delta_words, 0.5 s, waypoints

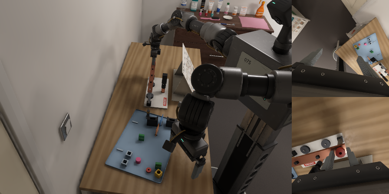R 108 997 1560, 0 100 0, 16 0 99, 38. L 144 613 419, 0 100 0, -46 0 89, 110. Base. Camera 1952, 3 66 75, 100 -5 0

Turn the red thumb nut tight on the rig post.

R away 1 ccw 19 close 22 L right 0 B500500500
